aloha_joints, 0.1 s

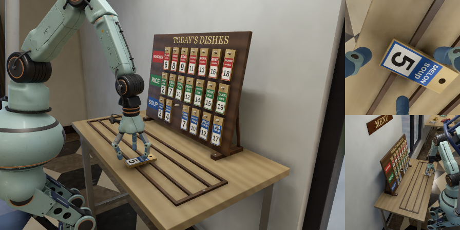R joints 56 36 114 17 27 -69, 224 -379 808, 0 0 -100, 100 -3 0, 82, tips 0 -49 146, 43 25 146, -42 24 146. Torso joints 253. Base. Camera -118 -1123 1201, 55 78 -29, 82 -57 1
[0.975, 0.626, 1.981, 0.298, 0.464, -1.205, 0.58, 0.000, -0.049, 0.146, 0.043, 0.025, 0.146, -0.042, 0.024, 0.146, 0.253, 0.000, 0.000, 0.000]

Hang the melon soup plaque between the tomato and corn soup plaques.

[0.970, 0.667, 1.976, 0.320, 0.429, -1.225, 0.42, 0.000, -0.037, 0.146, 0.033, 0.019, 0.146, -0.033, 0.019, 0.146, 0.253, 0.000, 0.000, 0.000]
